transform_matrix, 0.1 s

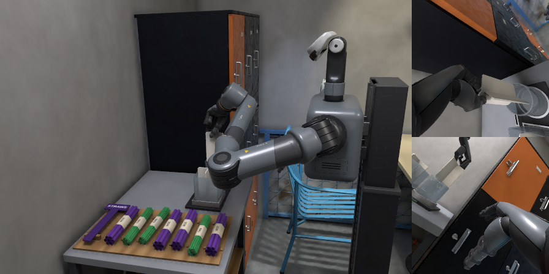R 292 -271 62, 78 1 -62, 62 0 78, 96, tips 17 -13 122, 29 106 123, 6 107 125, -18 107 121. L 502 -29 251, 37 13 -92, -52 85 -9, 0, tips 17 -38 123, 24 -53 125, 6 -53 124, -14 -43 56. Base. Camera 74 1252 663, 32 -90 -30, -95 -32 -4
right matrix: -0.012 0.620 0.784 0.292 1.000 0.002 0.014 -0.271 0.007 0.784 -0.620 0.062; gripper: 0.096; thumb: 0.017 -0.013 0.122; index: 0.029 0.106 0.123; middle: 0.006 0.107 0.125; ring: -0.018 0.107 0.121
left matrix: -0.769 -0.520 0.371 0.502 -0.510 0.850 0.134 -0.029 -0.385 -0.086 -0.919 0.251; gripper: 0.000; thumb: 0.017 -0.038 0.123; index: 0.024 -0.053 0.125; middle: 0.006 -0.053 0.124; ring: -0.014 -0.043 0.056
base: 0.000 0.000 0.000

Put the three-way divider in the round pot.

right matrix: -0.012 0.620 0.785 0.292 1.000 0.002 0.014 -0.271 0.007 0.785 -0.620 0.062
left matrix: -0.769 -0.522 0.369 0.502 -0.512 0.848 0.132 -0.028 -0.382 -0.087 -0.920 0.234; thumb: 0.019 -0.049 0.119; index: 0.023 -0.045 0.122; middle: 0.006 -0.049 0.122; ring: -0.013 -0.043 0.056
